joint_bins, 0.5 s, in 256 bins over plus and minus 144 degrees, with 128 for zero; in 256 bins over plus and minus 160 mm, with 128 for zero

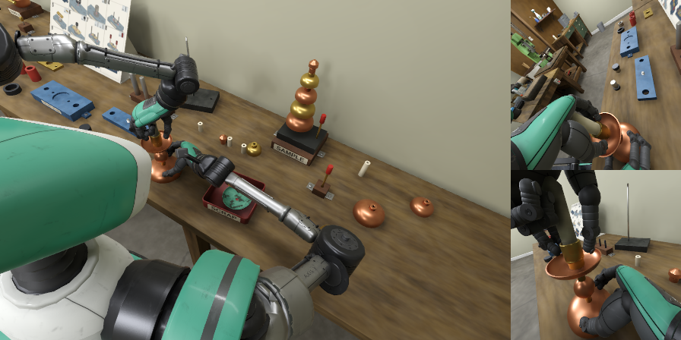R joints 65 37 -79 110 -132 28 -107, 458 109 34, -19 73 -66, 93 34 12, 58, tips 18 9 124, 24 82 125, 9 83 124, -10 40 63, -21 39 57. L joints 135 15 -125 92 119 -106 167, 457 123 151, 0 0 -100, 31 -95 0, 35, tips 15 -22 125, 24 -72 125, 6 -72 125, -10 -40 66, -22 -39 59. Torso joints 228. Base. Camera -11 -249 717, 61 12 -79, 27 -96 6

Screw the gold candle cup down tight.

128 128 128 128 128 128 128 145 128 129 128 128 128 128 128 128 128 127 129 127 128 129 126 129 127 127 127 130 128 129 71 128 123 128 128 132 128 128 132 128 128 128 128 128 128 128 128 128 128 128
